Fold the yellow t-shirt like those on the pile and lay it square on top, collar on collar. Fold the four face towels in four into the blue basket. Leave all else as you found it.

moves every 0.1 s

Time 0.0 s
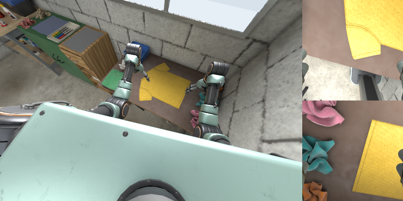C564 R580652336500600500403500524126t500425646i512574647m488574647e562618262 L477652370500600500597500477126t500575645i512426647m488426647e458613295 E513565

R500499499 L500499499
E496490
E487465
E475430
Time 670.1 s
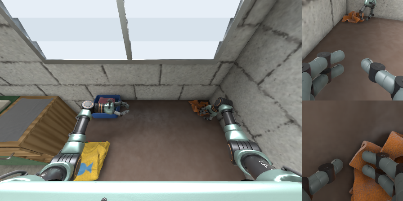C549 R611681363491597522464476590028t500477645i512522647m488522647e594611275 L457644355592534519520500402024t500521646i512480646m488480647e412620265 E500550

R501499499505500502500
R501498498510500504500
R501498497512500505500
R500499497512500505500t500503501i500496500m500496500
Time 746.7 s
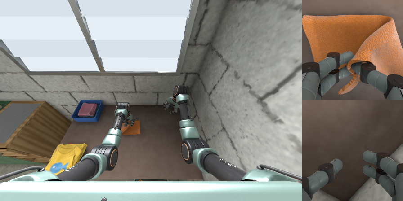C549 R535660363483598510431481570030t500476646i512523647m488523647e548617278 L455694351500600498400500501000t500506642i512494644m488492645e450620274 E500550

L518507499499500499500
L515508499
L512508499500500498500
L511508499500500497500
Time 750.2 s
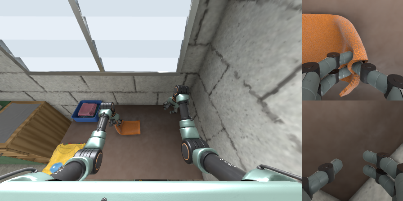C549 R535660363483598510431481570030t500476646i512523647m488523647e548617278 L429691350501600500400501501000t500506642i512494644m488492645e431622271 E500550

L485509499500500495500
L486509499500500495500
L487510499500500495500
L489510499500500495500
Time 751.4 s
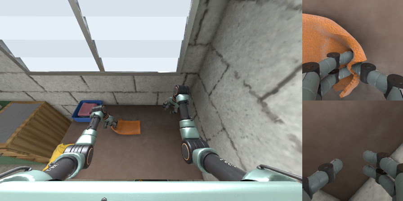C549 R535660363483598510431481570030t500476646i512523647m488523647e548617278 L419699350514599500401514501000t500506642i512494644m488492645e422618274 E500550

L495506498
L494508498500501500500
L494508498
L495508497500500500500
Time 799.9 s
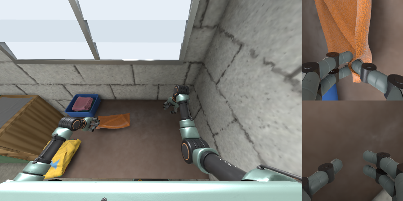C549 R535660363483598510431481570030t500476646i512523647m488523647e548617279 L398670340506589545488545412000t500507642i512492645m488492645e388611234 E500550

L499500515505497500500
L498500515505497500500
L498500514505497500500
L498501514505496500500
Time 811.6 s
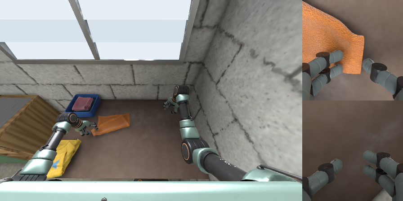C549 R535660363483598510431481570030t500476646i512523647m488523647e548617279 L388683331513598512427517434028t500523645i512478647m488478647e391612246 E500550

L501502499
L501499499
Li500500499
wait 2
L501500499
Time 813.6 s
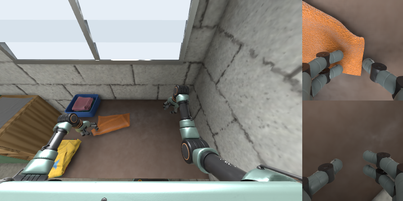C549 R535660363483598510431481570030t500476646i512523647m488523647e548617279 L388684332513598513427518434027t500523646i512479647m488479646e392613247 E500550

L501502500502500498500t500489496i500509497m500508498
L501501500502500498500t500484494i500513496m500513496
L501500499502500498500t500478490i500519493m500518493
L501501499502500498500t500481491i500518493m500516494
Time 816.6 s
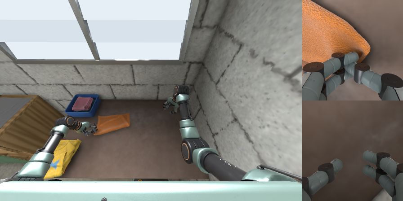C549 R535660363483598510431481570030t500476646i512523647m488523647e548617279 L390686333523595521430531436000t500497640i512500643m488501643e390612244 E500550

L499493497498500502500
L499490497497500504500
L499488497496500504500i500517490
L500486498496500504500t500486491i500513492m500512493
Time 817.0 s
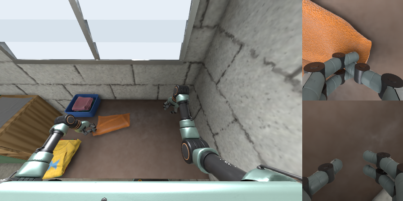C549 R535660363483598510431481570030t500476646i512523647m488523647e548617279 L390683332519597517429526435000t500497640i512500643m488501643e390611244 E500550

L501483499496500504500t500502499i500499498m500498499
L502483499496500504500t500521505i500482503m500481503
L502482500496500504500t500525506i500480503m500476504
L501482500496500504500t500526506i500479503
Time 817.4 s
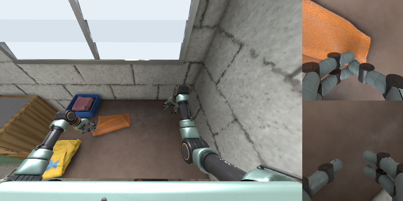C549 R535660363483598510431481570030t500476646i512523647m488523647e548617279 L389676332514598512427518434003t500510642i512490645m488490645e389610246 E500550

L501482500496500505500m500486502
L501485499
hold
hold
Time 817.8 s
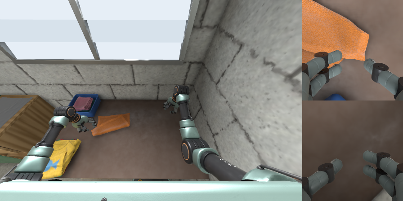C549 R535660363483598510431481570030t500476646i512523647m488523647e548617279 L389671332509599508427512433032t500525645i512477646m488476647e389610248 E500550

hold
hold
L500501499500507500500t500506500i500494500m500494500
L499504499500515500500
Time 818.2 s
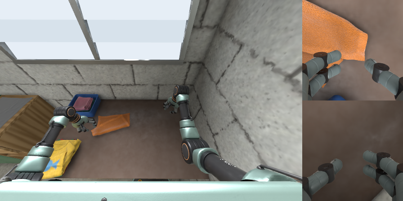C549 R535660363483598510431481570030t500476646i512523647m488523647e548617279 L389672332510599508422512438037t500528645i512474646m488474647e389610248 E500550

L499505500500518500500
L499505500500519500500
L498505499500519500500
L498505499500519500500
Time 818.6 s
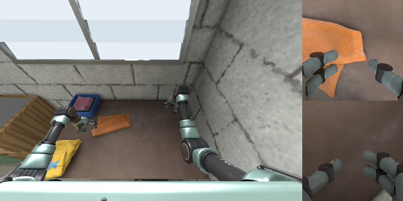C549 R535660363483598510431481570030t500476646i512523647m488523647e548617279 L388674332512599504409513461044t500531645i512471646m488470647e390611250 E500550

L498505500501519500500
L498505500501519500500
L499505499500518500500
L499505499500517500500
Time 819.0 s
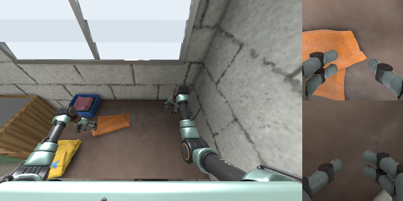C549 R535660363483598510431481570030t500476646i512523647m488523647e548617279 L387677333513599501402513487044t500531645i512471646m488470647e392611253 E500550

L500509499500511500500
L500512499
L501513499500501500500
L501512499
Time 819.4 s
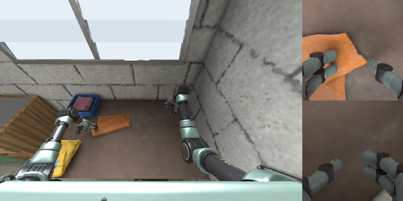C549 R535660363483598510431481570030t500476646i512523647m488523647e548617279 L387682332514599500401514494044t500531645i512471646m488470647e394613254 E500550

L501507499
hold
L501499499
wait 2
L501500499
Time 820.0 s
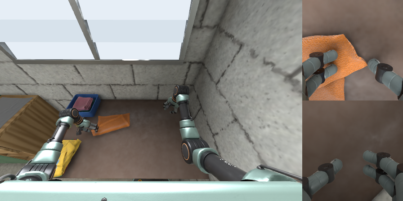C549 R535660363483598510431481570030t500476646i512523647m488523647e548617279 L387684332514599500401514494044t500531645i512470646m488470647e395613255 E500550

L501501499
L501501499m500501499
L501501499
L501501499i500500501m500501500
L501501499
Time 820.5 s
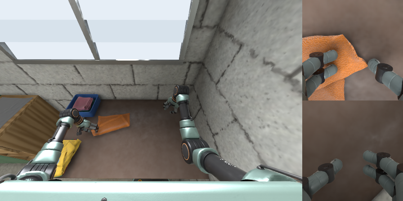C549 R535660363483598510431481570030t500476646i512523647m488523647e548617279 L387684333514599501401514494044t500531645i512471647m488470646e395613255 E500550

hold
L501502499i500499500
Li500499500
Lt500500501
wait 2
Lt500498500i500502500m500502500
L502502499t500495499i500505499m500505499
L503502499500500499500t500489497i500509498m500509498
L504502499t500481494i500515496m500515496
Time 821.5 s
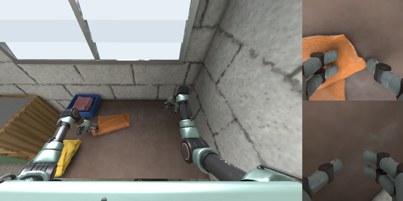C549 R535660363483598510431481570030t500476646i512523647m488523647e548617279 L387685333514599501401514494037t500527645i512473646m488472646e396614256 E500550

L503501499500500499500t500475490i500521494m500521494
L502501498500500499500t500481493i500518495
L502500498t500489497i500511498m500512498
L503500498501500499500t500500503i500503501m500504501
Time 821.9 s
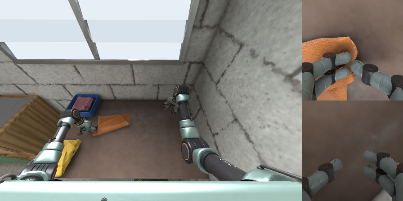C549 R535660363483598510431481570030t500476646i512523647m488523647e548617279 L389685332515599501401515494000t500506638i512490642m488489642e396614255 E500550

L503500499t500502503i500501502m500501502
L504501499500500499500t500507504i500496502m500496502
Lt500511505i500492503m500492503
L504501499500500498500t500512505i500491503m500490504
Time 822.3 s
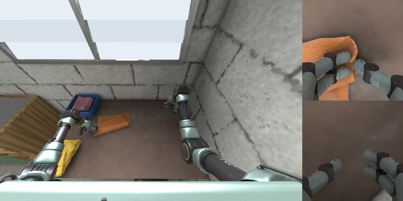C549 R535660363483598510431481570030t500476646i512523647m488523647e548617279 L389685333516599501402516494005t500511642i512489644m488489643e396614255 E500550

L504501499t500509504i500493503m500492504
L505502499t500507504i500494503m500493504
L505502499500500499500t500502501i500499501m500499501
L505503499500500498500t500493498i500506498m500506498
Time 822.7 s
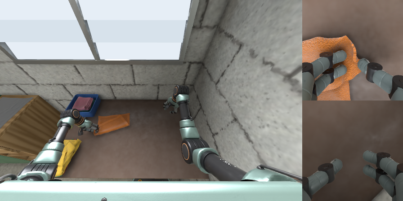C549 R535660363483598510431481570030t500476646i512523647m488523647e548617279 L390685333518598502402518494016t500516645i512483647m488484646e396614255 E500550

L504503499t500484493i500514495m500513495
L505502499499500498500t500477490i500518493m500517493
Lt500476487i500519492m500519492
Lt500482490
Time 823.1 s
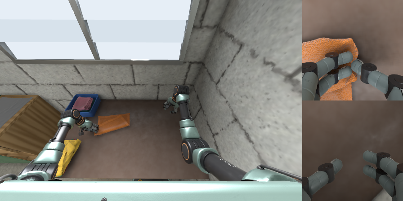C549 R535660363483598510431481570030t500476646i512523647m488523647e548617279 L391686333520598501402520494000t500506641i512492643m488493643e396614255 E500550

L502500499t500484492i500513495m500513495
L502501499t500487494i500511496m500511496
Lt500488495i500510496m500509497
L502502499t500490496i500509497m500508498
Lt500493497i500507498m500506498
Lt500495498i500505498m500504499
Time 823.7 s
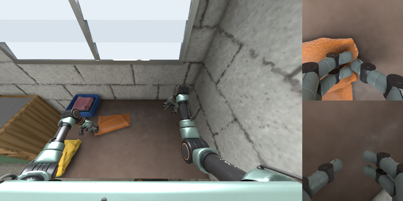C549 R535660363483598510431481570030t500476646i512523647m488523647e548617279 L391686333520598501402520494000t500506642i512493645m488493644e396614256 E500550

L501502499t500493497i500506497m500506498
hold
Lt500486492i500512494m500512495
Lt500478486i500519490m500518491
Lt500477486i500520490m500519491
L501501499
hold
L501502499t500477486m500519490
hold
hold
Lt500477485i500520490
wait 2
L501496499
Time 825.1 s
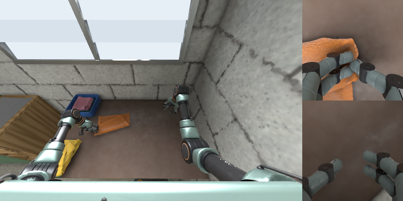C549 R535660363483598510431481570030t500476646i512523647m488523647e548617279 L391685333520598501402520494000t500505642i512493645m488494644e396614256 E500550

L501492499500500501500
L501489500
L501487500
L502486500500500501500
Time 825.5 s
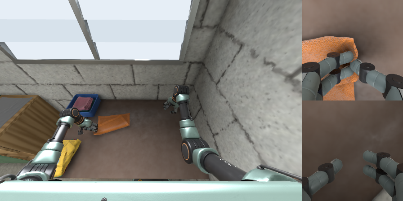C549 R535660363483598510431481570030t500476646i512523647m488523647e548617278 L392682333519598501402519494000t500505642i512493645m488495644e395613254 E500550

L502487499500500502500
L501491499
hold
hold
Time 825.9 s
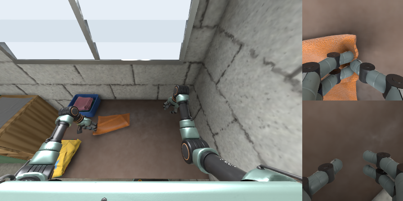C549 R535660363483598510431481570030t500476646i512523647m488523647e548617279 L392679333517598501402518494000t500505642i512494645m488495644e394613254 E500550

hold
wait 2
L502495504
L502492510500499501500
L503490513500499502500
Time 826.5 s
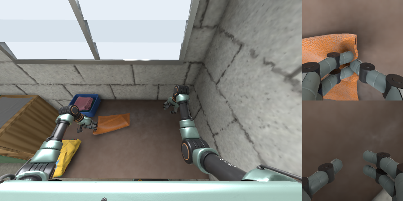C549 R535660363483598510431481570030t500476646i512523647m488523647e548617279 L392677335517598501402517494000t500505642i512494645m488495644e395613256 E500550

L503490512500499502500
L503489511500499502500
L503490511501499502500
L503494513501498503500
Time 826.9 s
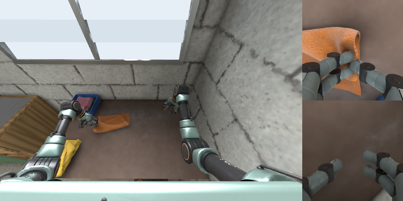C549 R535660363483598510431481570030t500476646i512523647m488523647e548617278 L393674340515599501401515492000t500505642i512494645m488495644e397613261 E500550

L502497515501498503500
L502498517501498503500
L502498517501498504500
L503499517501497504500
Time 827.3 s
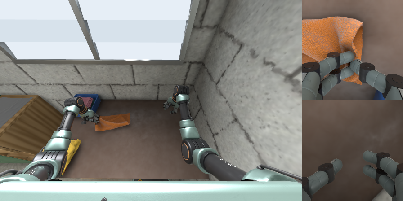C549 R535660363483598510431481570030t500476646i512523647m488523647e548617278 L393673347510599503401510489000t500505642i512494645m488495644e402613267 E500550

L502500516501497504500
L501502514502498503500
L501505513502498503500
L501507511502498503500
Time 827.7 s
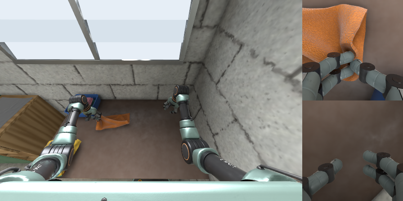C549 R535660363483598510431481570030t500476646i512523647m488523647e548617278 L393675354506600505401506486000t500505642i512494645m488495644e406613273 E500550

L501507512503498503500
L501507511503498502500
L500506511503498502500
hold
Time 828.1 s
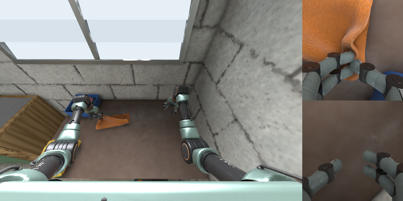C549 R535660363483598510431481570030t500476646i512523647m488523647e548617278 L393678359503600509401504484000t500505642i512494645m488495644e409612276 E500550

L501500502
hold
hold
hold
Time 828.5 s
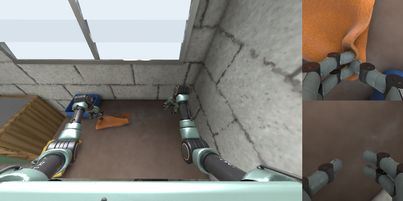C549 R535660363483598510431481570030t500476646i512523647m488523647e548617278 L393678360502600509401504483000t500505642i512494645m488495644e409612277 E500550

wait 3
L500499495499500501500
L499499491498500502500
L499499492498500502500
hold
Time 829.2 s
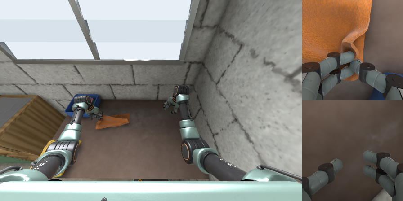C549 R535660363483598510431481570030t500476646i512523647m488523647e548617278 L393679358500600507401501483000t500505642i512494645m488495644e409612276 E500550

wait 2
L501498499t500480488i500517491m500516492
Lt500493496i500505497m500504498
Lt500510502i500491501m500490502
L500498499t500516503i500486502m500485502
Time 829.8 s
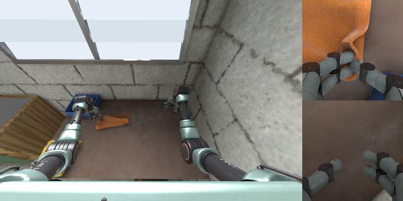C549 R535660363483598510431481570030t500476646i512523647m488523647e548617278 L393678358500600507401501483000t500508643i512491645m488491645e409612276 E500550

Lt500518504i500485502m500484502
Lt500512502m500490501
Lt500504501i500496501m500497501
hold
